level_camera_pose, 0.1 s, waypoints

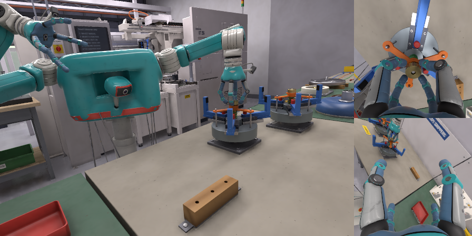R -321 -70 622, 86 46 -23, -33 15 -93, 126, tips 0 -73 123, 72 0 123, 0 72 123, -72 0 123. L 198 159 734, 0 100 0, 91 0 -42, 38, tips 0 26 123, 26 0 123, 0 -26 123, -26 0 123. Base. Camera 330, -2 27 96, 100 9 0
R420483406586546477467515407126t500500500i500500500m500500500r500500500 L549540433500600500591500458038t500500500i500500500m500500500r500500500 B500500500

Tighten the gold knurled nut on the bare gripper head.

L549540433501600501598499521038r501500500
